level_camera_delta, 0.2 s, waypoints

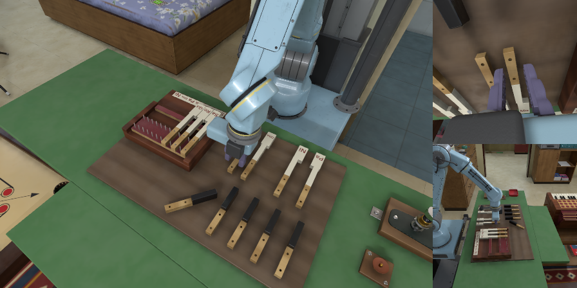R 60 488 364, 0 100 0, -85 0 52, 24. Camera 520, 1 76 65, 100 -1 0

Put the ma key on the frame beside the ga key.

R498504500500500500500
